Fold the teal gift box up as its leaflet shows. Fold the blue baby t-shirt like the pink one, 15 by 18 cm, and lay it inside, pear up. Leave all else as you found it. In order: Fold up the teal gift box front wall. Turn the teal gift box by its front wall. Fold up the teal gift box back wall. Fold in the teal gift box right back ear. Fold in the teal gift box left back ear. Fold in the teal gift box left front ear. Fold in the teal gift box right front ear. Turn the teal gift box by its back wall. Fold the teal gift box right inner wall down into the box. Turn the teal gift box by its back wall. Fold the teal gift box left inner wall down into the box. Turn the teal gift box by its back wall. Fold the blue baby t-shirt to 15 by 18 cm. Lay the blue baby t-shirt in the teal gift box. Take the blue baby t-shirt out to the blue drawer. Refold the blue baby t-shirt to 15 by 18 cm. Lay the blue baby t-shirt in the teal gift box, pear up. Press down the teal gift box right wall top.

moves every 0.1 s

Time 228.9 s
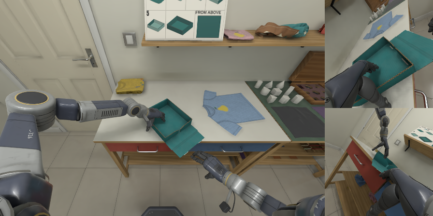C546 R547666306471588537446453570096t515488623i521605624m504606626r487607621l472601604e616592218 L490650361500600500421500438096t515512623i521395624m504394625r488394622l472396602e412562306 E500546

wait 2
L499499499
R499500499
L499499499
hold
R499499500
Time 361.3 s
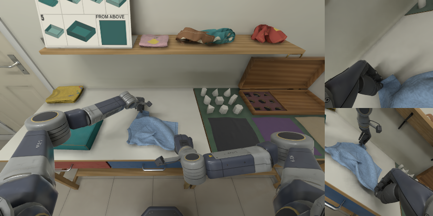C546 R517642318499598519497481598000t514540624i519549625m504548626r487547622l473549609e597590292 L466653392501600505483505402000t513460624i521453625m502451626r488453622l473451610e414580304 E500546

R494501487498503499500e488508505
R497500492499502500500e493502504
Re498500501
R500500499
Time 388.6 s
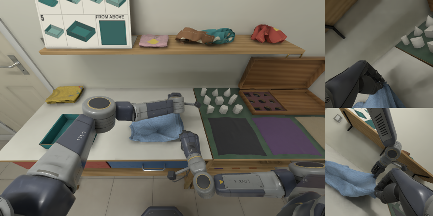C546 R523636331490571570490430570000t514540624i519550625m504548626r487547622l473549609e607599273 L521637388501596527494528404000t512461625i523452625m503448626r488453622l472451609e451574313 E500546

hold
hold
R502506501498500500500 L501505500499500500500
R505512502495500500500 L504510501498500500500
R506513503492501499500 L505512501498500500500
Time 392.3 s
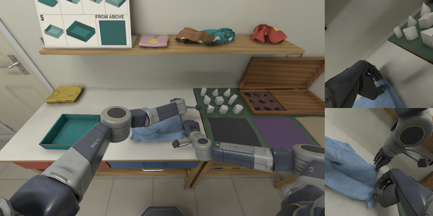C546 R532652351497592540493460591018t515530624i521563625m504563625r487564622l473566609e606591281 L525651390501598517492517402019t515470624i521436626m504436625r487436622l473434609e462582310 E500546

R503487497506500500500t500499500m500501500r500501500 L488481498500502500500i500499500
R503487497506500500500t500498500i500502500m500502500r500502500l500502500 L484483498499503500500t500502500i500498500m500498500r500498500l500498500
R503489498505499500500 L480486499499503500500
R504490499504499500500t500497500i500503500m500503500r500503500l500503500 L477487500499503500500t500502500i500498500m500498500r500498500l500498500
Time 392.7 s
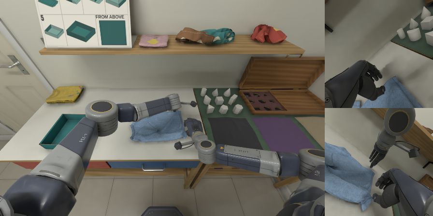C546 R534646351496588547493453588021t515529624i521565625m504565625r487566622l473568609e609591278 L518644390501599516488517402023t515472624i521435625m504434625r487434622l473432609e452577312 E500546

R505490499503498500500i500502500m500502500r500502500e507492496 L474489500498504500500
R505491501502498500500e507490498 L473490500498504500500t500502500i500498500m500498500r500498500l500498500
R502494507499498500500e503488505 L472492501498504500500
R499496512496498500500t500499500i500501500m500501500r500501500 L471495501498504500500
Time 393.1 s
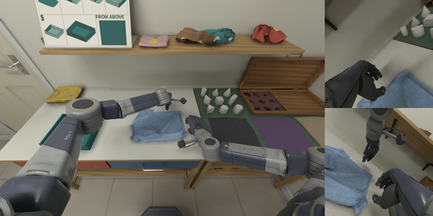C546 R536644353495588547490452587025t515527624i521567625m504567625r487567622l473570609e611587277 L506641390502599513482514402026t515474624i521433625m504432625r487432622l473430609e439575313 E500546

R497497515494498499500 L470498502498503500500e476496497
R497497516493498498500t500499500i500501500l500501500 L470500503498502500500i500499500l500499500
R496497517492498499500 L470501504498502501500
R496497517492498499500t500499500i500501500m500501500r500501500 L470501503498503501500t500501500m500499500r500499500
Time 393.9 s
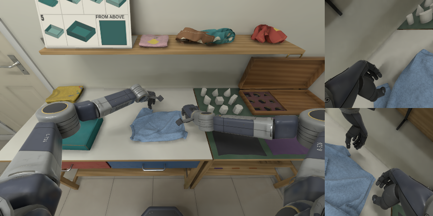C546 R533643369495597525483474595028t515525624i521568625m504569625r487569622l473571609e603567294 L482643394502600507475507403028t515475624i521432625m504431625r487431622l473429609e422575308 E500546

R494503520493499498500 L478509504
R494505520493500498500 L480511504499500501500
R493507520493500499500 L480512504499500501500
R493507520494500499500 L483512504
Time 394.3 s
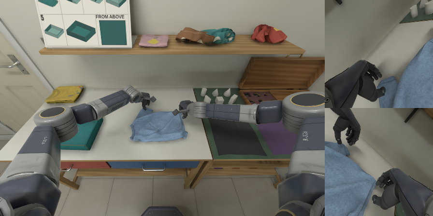C546 R530646378497599515482485597028t515525624i521568625m504569625r487569622l473571609e593561302 L473648396501600505474506403028t515475624i521432625m504431625r487431622l473429609e419578307 E500546

R493506518495500499500 L490508502
R494506517495501499500e473494514 L497501499500500500500e502504500
R495506517495501499500e474498513 Le503497503
R495505515495500499500e480506509
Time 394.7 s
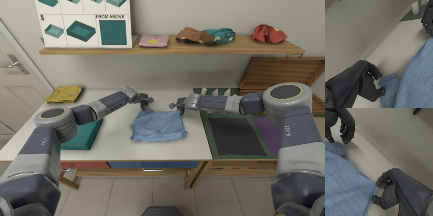C546 R528649386499600507483493598028t515525624i521568625m504569625r487569622l473571609e583558308 L471649396501600505474505403028t515475624i521432625m504431625r487431622l473429609e419579306 E500546

R496503508e490510504
Re497506501
hold
hold
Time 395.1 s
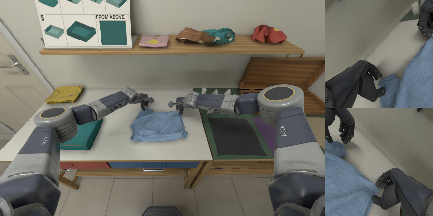C546 R527650387499600505482495598028t515525624i521569625m504569625r487569622l473571609e580561309 L471650396501600505474505403028t515475624i521432625m504431625r487431622l473429609e419578306 E500546

hold
hold
hold
L501499499
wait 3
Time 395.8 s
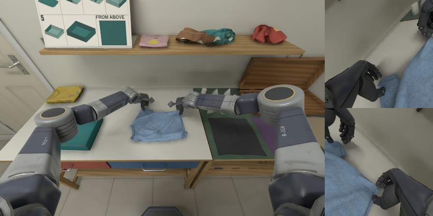C546 R527650387499600505482495598028t515525624i521569625m504569625r487569622l473571609e580561309 L471650396501600505474505403028t515475624i521432625m504431625r487431622l473429609e419578306 E500546

R500507503500503500500 L499506502
R499514508500505500500 L498512506
R499515507500504500500 L499514505
R500512504 L500512503
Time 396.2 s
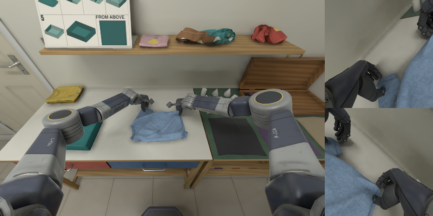C546 R527655390499600505488495599028t515525624i521569625m504569625r487569622l473571609e577565310 L471655399501600505474505403028t515475624i521432625m504431625r487431622l473429609e423581307 E500546

R500508500 L500508500
R500505498 L500505498
L500502498
hold
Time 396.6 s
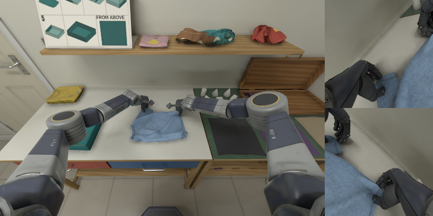C546 R527657391499600505488495599028t515526624i521569625m504569625r487569622l473571609e576567311 L471657400501600505474506403028t515474624i521432625m504431625r487431622l473429609e424583307 E500546

Lt500501501
Rt500498501
Rt500502501i500497500m500496500r500495500l499496500 Lt500498501i500504500m500504500r500505499l500504500
Rt500503500i500496500m500495500r500494500 Lt500496500i500505500m500505500r500506499l500505500
Rt500505500i500496500m500495500r500494500l500495500 Lt500495500i500505500m500505500r500506500l500505500
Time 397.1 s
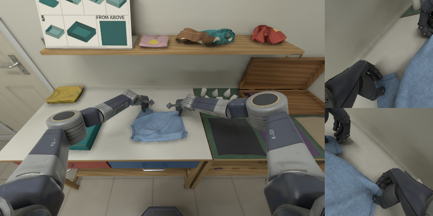C546 R527656391499600505488495599024t515527625i521566625m504566625r487565622l472568609e576567311 L471656400501600505474505403024t515473625i521435625m504434625r487435621l473432609e424583308 E500546

Rt500505500i500496500m500495500r500494500l500494500 Lt500494500i500505500m500505500r500505500l500505500
Ri500496500m500495500r500494500l500494500 Li500505500m500505500r500505500l500505500
Rt501504500i500496500m500495500r500494500l500494500 Lt501495500i500506500m500505500r500505500l500505500
Rt501505500i500495500m500495500r500494500l500494500 Lt501494500i500506500m500505500r500505500l500505500
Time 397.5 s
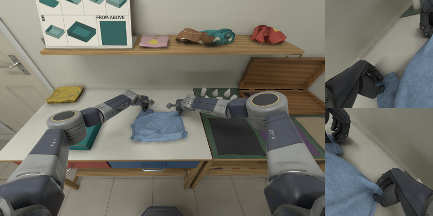C546 R527656391499600505488495599015t514530625i521561625m504560625r487558622l472561609e576567311 L471656400501600505474505403012t514468625i521441626m504440625r487441622l473438609e424583308 E500546

Rt501505500i500495500m500495500r500494500l500494500 Lt501494500i500506500m500505500r500505500l500505500
Rt500505500i500495500m500495500r500494499l500494500 Lt500494500i500506500m500505500r500505500l500505500
Rt500506500i500495500m500494500r500494499l500494500 Lt500494500i500506500m500505500r500505500l500505500
Rt500506500i500495500m500494500r500495500l500494500 Lt500493500i500507499m500506500r500505500l500505500
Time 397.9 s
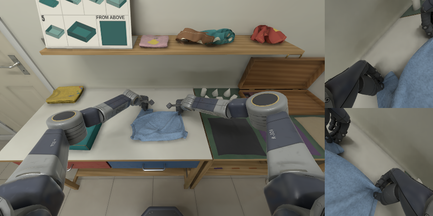C546 R527656391499600505488495599004t515535625i521556626m504553626r487550621l472554610e576567311 L471656400501600505474505403001t515463625i521447626m504446626r487447622l473445609e424583308 E500546

Rt500507500i500494500m500494500l500495500 Lt500493499m500506499r500505500l500506500
Rt500502499i500494499m500494499 Lt500495498i500504498m500504499r500504500
Ri500493498 Lt501487495i499508497m500503498
Rt501514496i499493497m501495497 Lt502478492i498512495m501505497
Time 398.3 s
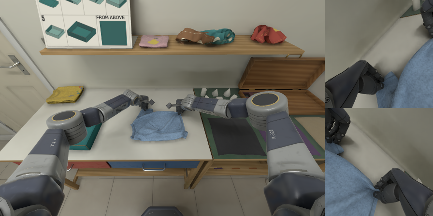C546 R527656391499600505488495599000t515535625i522551626m504549627r487547622l472549610e576567311 L471656400501600505474506403000t514463625i522449626m504449626r487452622l473450609e424583308 E500546

Rt502523493i499491496m501494496 Lt503473489i498515494m501506496
Rt503529490i498488495m501493496
hold
hold
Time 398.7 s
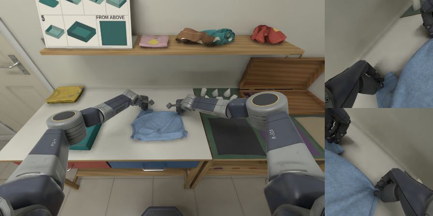C546 R527656391499600505488495599000t515538625i520553626m504551627r487547622l472549610e576567311 L471656400502600505474506403000t514461625i521449626m504449625r487453622l473451609e424583308 E500546

Rt503526489
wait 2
R500499499 L500498499
R500494499 L500492498
R501489497502500500500e503490500 L500484495502499500500
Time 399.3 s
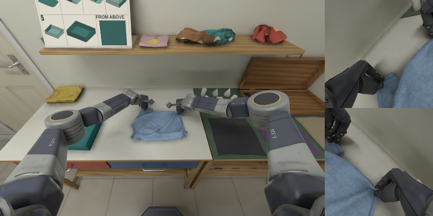C546 R527655390499600505488495599000t515539625i520553626m504551627r487547622l472549610e576567310 L471654399501600505475506403000t514461625i521449626m504449625r487453622l473451609e424582307 E500546

R501485493504500500500 L500476489504498499500
R501485489505500501500 L500471482504498499500e475483493
R501486487505500501500 L500470476504498499500e475483493
R502487486504500501500 L501471473504498499500e475487490
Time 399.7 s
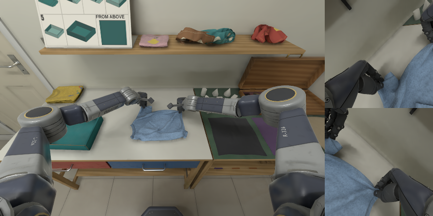C546 R528648387498599512488487598000t515539625i520553626m504551627r487547622l472549610e581561309 L471642391502599512478513403000t514461625i521449626m504449626r487453622l473451609e413575304 E500546

R502488485504500500500 L502473471504498499500e477492488
R501489484505500500500 L502476470504498499500e479493488
R501491485504500501500 L501479472504498499500e483496489
R501495490502500501500 L501488482502498499500e490498493
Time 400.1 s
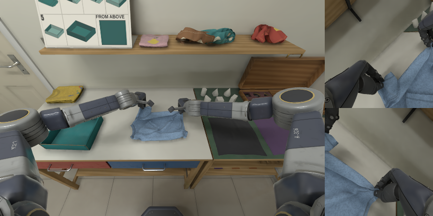C546 R528644381498598519488481598000t515539625i520553626m504551627r487547622l472549610e588560306 L472632380503598519481519404000t514461625i521449626m504448626r487453622l473451609e403572299 E500546

R500498496501500500500
L500501500500500500500
R500500500 L500500500
hold
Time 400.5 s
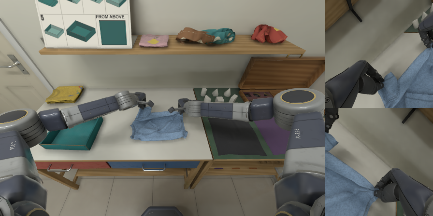C546 R528644381498598519488481597000t515539625i520553626m504551627r487547622l472549610e589560305 L472632380504598519482519404000t514461625i521449626m504448626r487453622l473451609e402572298 E500546

hold
hold
R501499499
R501499499
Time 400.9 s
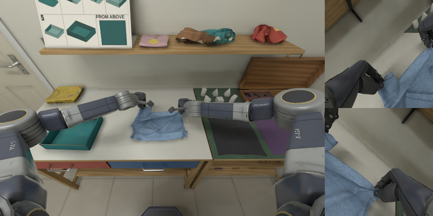C546 R528644381498598519488481597000t515539625i520553626m504551627r487547622l472549610e589560305 L472632380504598519482519404000t514461625i521449626m504448626r487453622l473451609e402572298 E500546

hold
hold
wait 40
R501498493502500500500 L499497487502500500500
R502496486504500501500 L497496476504500500500
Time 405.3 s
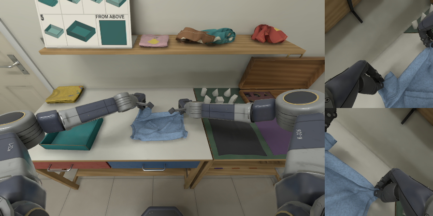C546 R529644379498598521488479597000t515539625i520553626m504551627r487547622l472549610e590561304 L471631376504598521482521404000t514461625i521449626m504448626r487453622l473451609e401573296 E500546

R503498483505500501500 L496502471504500499500
R503502484505500500500 L497510471504500499500e487519482
R502507485504500500500 L497517471504500499500e489522481
R501509486504500501500 L498521472504500499500e491525479
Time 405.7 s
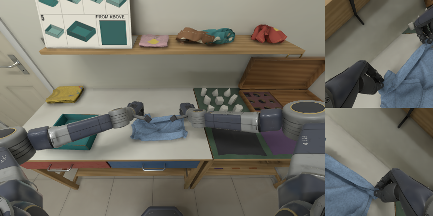C546 R530645373497596527488472595000t515539625i520553626m504551627r487547622l472549610e596566301 L470636364505596527482528406000t514461625i521449626m504448626r487453622l473451609e394580289 E500546

R501510487504500501500 L499522473505500499500e493528477
R501510487504500501500 L500521473505500500500
R501509487504500500500e505515493 L500520475503500500500
R501508489503500500500e503511495 L500518479502500500500
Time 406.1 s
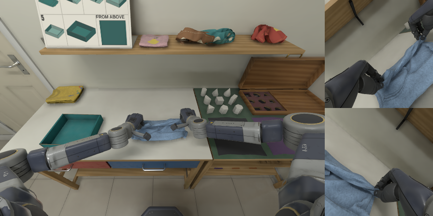C546 R530649368496594533488467594000t515539625i520553626m504551627r487547622l472549610e599574297 L470646354506594533483533407000t514461625i521449626m504448626r487453622l473451609e392593278 E500546

R501509491502500500500 L500516482502500500500
R500508493502500501500 L500513485502500499500
R500504495 L500508491
hold
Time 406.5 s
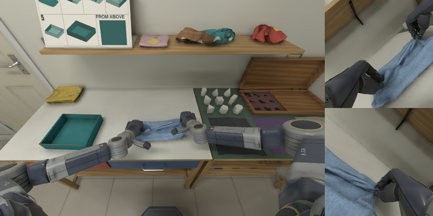C546 R530652366495593535488464593000t515539625i520553626m504551627r487547622l472549610e600578295 L470650349507593535483536408000t514461625i521449626m504448626r487453622l473451609e392599271 E500546

hold
hold
hold
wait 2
R500499500
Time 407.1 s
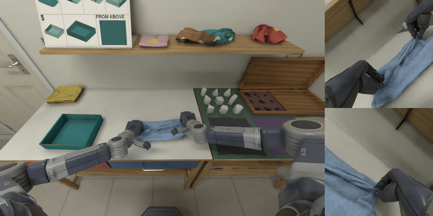C546 R530652366495594535488465593000t515539625i520553626m504551627r487547622l472549610e600578294 L470650349507593535483536408000t514461625i521449626m504448626r487453622l473451609e392599272 E500546

hold
hold
R500500499
hold
hold
hold
hold
hold
hold
hold
R500499499
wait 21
R500500499 L504500500
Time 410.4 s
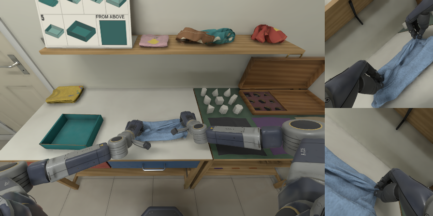C546 R530652366495594535488465593000t515539625i520553626m504551627r487547622l472549610e600578295 L470650349507593535483536408000t514461625i521449626m504448626r487453622l473451609e392599272 E500546

R499501500 L507501501
R499502500 L508501502
Rt503525490 L508501502
Rt502518493i501491496m500496496r500503500l500504500 L505500500t503482493i499509496m500503498r500497500l499497500
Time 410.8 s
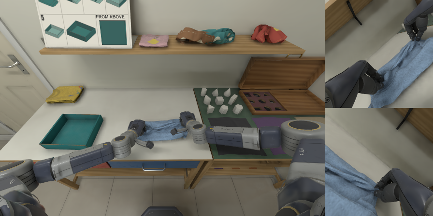C546 R529653366495594535488465593000t515539625i520553626m504551627r487547622l472549610e600579295 L473651350507593535483535408000t514461625i521449626m504448626r487453622l473451609e394601274 E500546

R500499499t501504497i501501498m500504498r500511501l499509500 L502499499t502496497i500495500m500496499r500492500l499492500
Rt500494499i501510500m500510498r500516501l499514501 Lt501506500i500491500m500491500r500488500l499489500
Rt500492500i500508499m500510499r500511500l500511500 Lt501509500i500491499m500491500r501491500l500489500
Rt500491501i500506500r500505499 Lt501510501i500493499r500493500
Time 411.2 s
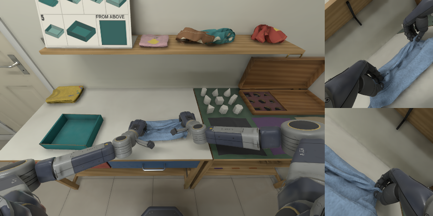C546 R529653366495594535488465593010t515535624i521561626m504560625r487561623l472562610e600579295 L474651350507593535483536408008t515464624i521441626m504440625r488442622l472440609e395601274 E500546

Rt500496501i500501500m500502501 Lt500504500i500497500r500496500l501496500
Rt500499500
R500498499t500499500i500501500m500501500r500502500l500502500 L500498499t500501500i500499500m500498500r500497500l500497500
R501491497500499499500 L499491497499501501500l500498500
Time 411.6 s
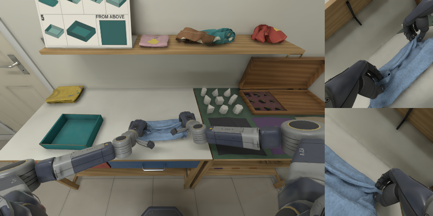C546 R529653366495594535488465593016t515531625i521562626m504562626r487563622l472564610e600579295 L474651350507593535483536408016t515469624i521438625m504438625r487438622l473435609e394601274 E500546

R503482495498498499500t500497500i500503500m500503500r500503500l500504500 L498482495498503501500t500504500i500497500m500497500r500496500l500496500
R507475493496494499500t500497500i500503500m500503500r500503500e510465499 L499475494496506501500t500503500i500497500e488469512
R511473492494490499500t500497500i500503500m500503500r500503500l500503500e512453497 L501472496495510501500t500504500i500496500m500497500r500496500l500496500e487456518
R514476491493487499500t500497500i500503500m500503500r500503500l500503500e512450494 L505474500494513502500m500497500e491453521
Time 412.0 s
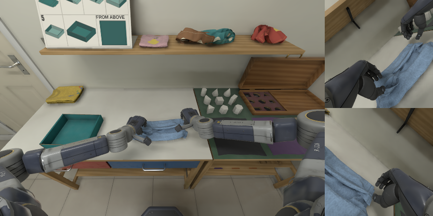C546 R532643364494595529480470593022t515528625i521565625m504566625r487566622l472568610e604566294 L473641348508595529474530408023t515472624i521434625m504434625r487433622l473431609e390588279 E500546

R515482490494487499500e508454492 L508480503494512502500t500502500e497456521
R510489493496492499500e503471495 L506487502496507501500e501472514
Re500490499
R500499499500500500500
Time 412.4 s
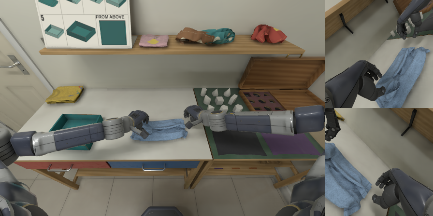C546 R536638361492597522468476592026t515526625i521567625m504568625r487568622l472570610e606553291 L475636349509597522462524410026t515474624i521433625m504432625r487432622l473430609e389576284 E500546

hold
L499500499500500500500
L500500499
hold
L501499500500501500500
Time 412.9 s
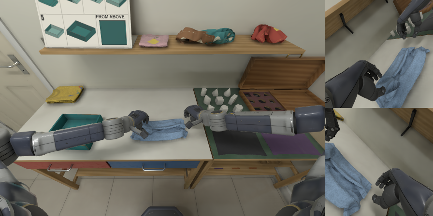C546 R536638361492597523468476592026t515526625i521568625m504568625r487568622l472570610e606553291 L475636349509597522462524410027t515474624i521433625m504432625r487432622l473430609e389576284 E500546

R500500496500497500500 L505499505499503501500
R500500494499494500500t500499500i500501500m500501500r500501500 L511500510498506501500t500501500i500499500
R501501493499493499500 L515500513498508501500
R502502493500492499500 L515499514498508502500m500499500r500499500l500499500
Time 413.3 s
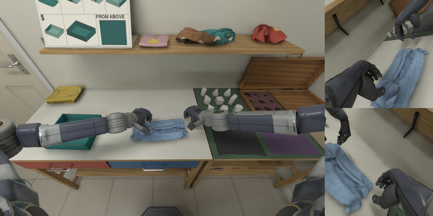C546 R536638359491597521463477590027t515526625i521568625m504568625r487569622l472570610e607551290 L479636352509598519457522413027t515474624i521432625m504432625r487432622l473430609e393571290 E500546

R501501493500492500500 L516499514497508502500
R501500492499492500500l500501500 L517499515497509502500
R501501492499491499500 L517499516497509502500e525470523
R501501492499491499500 L517499516497509502500t500501500i500499500l500499500e530468522
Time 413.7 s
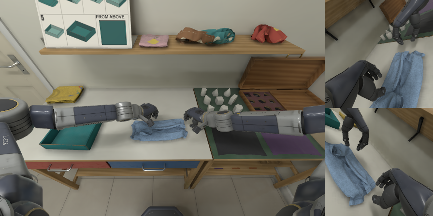C546 R537640356489598519450478584028t515525625i521568625m504569625r487569622l472571610e608549289 L487636360508599513443515419028t515475624i521432625m504431625r487431622l473429609e402560299 E500546

R501501492499491500500 L518499516497510502500e534472521
R502502491499490500500t500499500i500501500m500501500r500501500l500501500 L519500516497510502500m500499500r500499500e532482517
R502501491499490499500 L521500515497509502500e529498515
R500501492499490499500 L523501512497509502500e521513511
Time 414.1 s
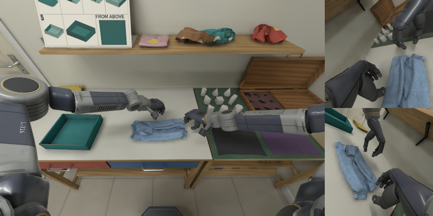C546 R537640352487598516438480576029t515525625i521569626m504569625r487570622l473572610e608546288 L495636367506600507432509428030t515475624i521431625m504430625r487430622l473428609e415552307 E500546

R498502492499490499500 L525503509498510502500e520522510
R498503493499491499500 L526506507498510502500t500501500
R497504494499491499500 L528506506498509502500
R496505494499490499500 L528506505499509503500
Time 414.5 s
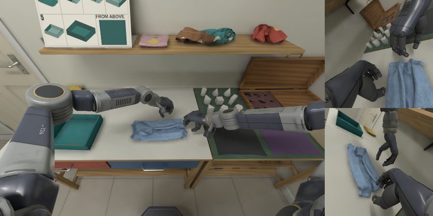C546 R537642350487598512428482567030t515525625i521569626m504569625r487570622l473572610e607544289 L507638371504600503422504438030t515476624i521431625m504430625r487430622l473428609e425562311 E500546

R495505494500490499500 L528506505499509503500
R495505495500491499500t500499500l500501500 L527506505499508502500i500499500l500499500
R494505496499491500500 L525507505499508502500e535514504
R493505496499491499500 L523508504499508502500
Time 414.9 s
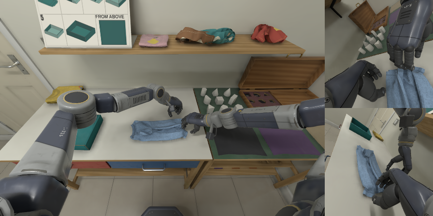C546 R535644348486599509418483555030t515524625i521569626m504569625r487570622l473572610e604545291 L519641374500600500414500449031t515476624i521430625m504430625r487430622l473428609e439569314 E500546

R494506496499492499500 L521510502499507502500
R494507497500492499500 L519513499499505502500
R492510498500493500500 L517514498499505502500
R492511500500493500500 L514514497499504502500
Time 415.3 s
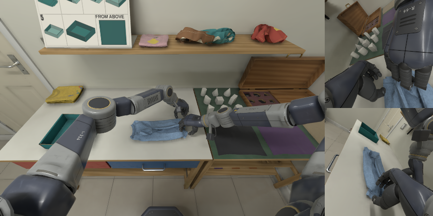C546 R532648347486599507412484545031t515524625i521569626m504569625r487570622l473573610e601547295 L528647374496600498410496457031t515476624i521430625m504430625r487430622l473427609e453575313 E500546

R494507499 L508509498500502501500
hold
L499499499
R499499499
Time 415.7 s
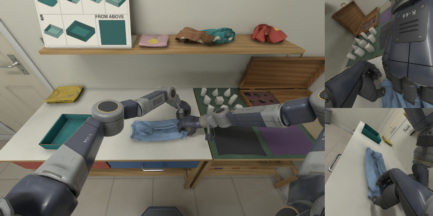C546 R530650347486599506410484542031t515524625i521569626m504569625r487570622l473573610e600549296 L530650374495600498409495459031t515476624i521430625m504430625r487430622l473427609e457576312 E500546

hold
hold
hold
hold
R498504499 L497504496
